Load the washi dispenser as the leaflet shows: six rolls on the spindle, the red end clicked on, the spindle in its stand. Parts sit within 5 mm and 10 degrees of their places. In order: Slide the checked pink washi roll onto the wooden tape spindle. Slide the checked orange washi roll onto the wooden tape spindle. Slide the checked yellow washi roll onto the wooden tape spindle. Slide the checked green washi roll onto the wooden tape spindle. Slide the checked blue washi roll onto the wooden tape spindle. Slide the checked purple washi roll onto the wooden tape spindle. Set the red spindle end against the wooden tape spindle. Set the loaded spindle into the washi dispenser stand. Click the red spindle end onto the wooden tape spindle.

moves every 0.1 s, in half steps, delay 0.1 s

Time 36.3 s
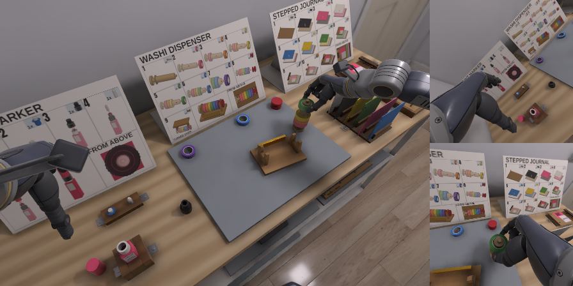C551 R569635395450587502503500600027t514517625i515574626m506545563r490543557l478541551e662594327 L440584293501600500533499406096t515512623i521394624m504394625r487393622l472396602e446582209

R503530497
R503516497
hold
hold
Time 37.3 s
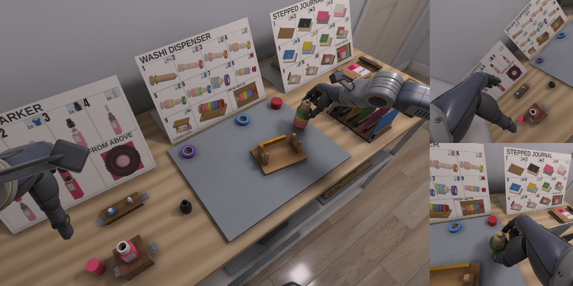C551 R569641395450587502503500600029t514516625i515575626m506545563r490543557l478541551e662598326 L440584293501600500533499406096t515512623i521394624m504394625r487393622l472396602e446582209

R500474500t500496500i500504500
R496454500t500494500i500507500m500499503r500499502l500499502
R475442502t500496500m500500506r500499504l500499503e482466525
R447442509m500499507e459462541
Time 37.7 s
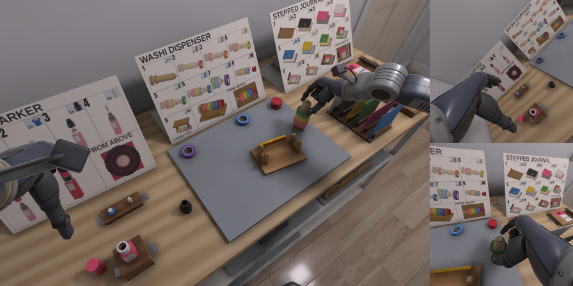C551 R568634395450587502503500600036t514511625i515581626m506544565r490542558l478540552e662596327 L440584293501600500533499406096t515512623i521394624m504394625r487393622l472396602e446582209

R418476516t501500500m500500506r500497504l501499505e434482550
R398518520m500500505r500498504e411506551
R392540522l500499504e402512546
R392544522r500500502l500500502e396516538
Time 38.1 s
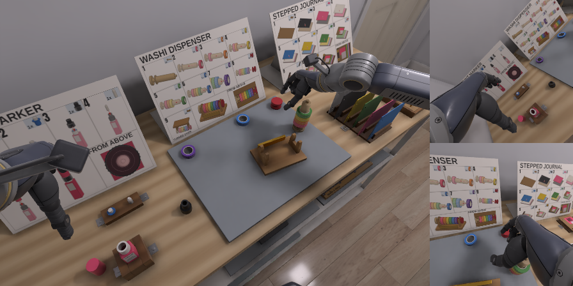C551 R548632399450587501503500600038t515510625i515583626m506544573r491539563l479539558e648592337 L440584293501600500533499406096t515512623i521394624m504394625r487393622l472396602e446582209

R396546521r500500502e394520528
R403548517e397520518
R426556514r500501501e416522508
R452564510e438528498
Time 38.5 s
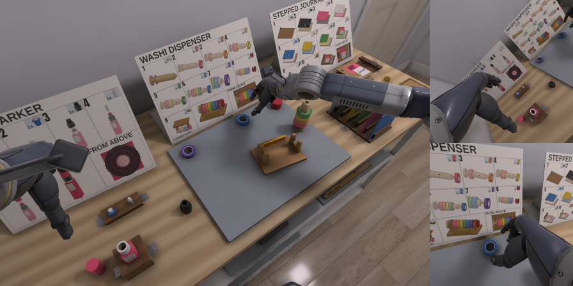C551 R526643403450587501503501600038t515510625i515583626m506544574r491539565l479539559e625595343 L440584293501600500533499406096t515512623i521394624m504394625r487393622l472396602e446582209

R478558505e465528493
R496548500e482522494
R504526498e494514496
R504506498
